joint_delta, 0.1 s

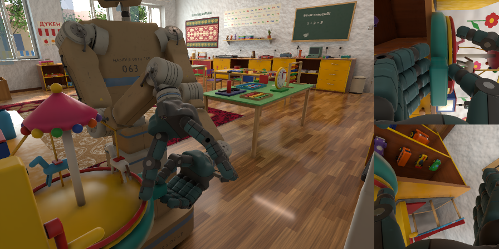R joints 39 8 96 -14 -94 -29, 707 -280 839, 59 -29 -75, 72 61 33, 156, tips 0 -96 180, 43 93 184, 14 93 184, -14 93 184, -43 93 184. L joints 50 -11 22 97 -67 63, 579 -245 734, 6 -100 -1, 0 -1 100, 30, tips 0 34 180, 43 -23 184, 14 -23 184, -14 -23 184, -43 -23 184. Torso joints 392. Camera 1003 -554 1107, -68 65 -34, 69 72 -2

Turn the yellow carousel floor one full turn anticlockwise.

R478487527494501501500t500500500i500500500m500500500r500500500l500500500 L501500498504501500485t500486497i500507497m500507497r500507497l500507497
